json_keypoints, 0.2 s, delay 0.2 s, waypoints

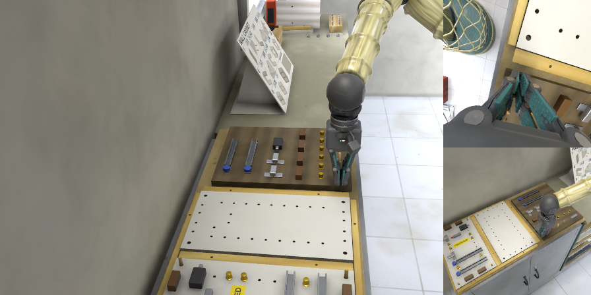R 573 -185 55, 1 -1 -100, 99 -14 1, 6. Base. Camera 770 837 777, 8 -85 -52, -100 -4 -9
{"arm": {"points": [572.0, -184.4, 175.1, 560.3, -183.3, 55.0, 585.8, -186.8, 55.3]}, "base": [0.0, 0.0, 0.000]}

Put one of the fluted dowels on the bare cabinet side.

{"arm": {"points": [585.4, -176.7, 213.9, 575.8, -175.5, 93.9, 595.6, -178.4, 93.9]}, "base": [0.4, 0.0, 0.000]}
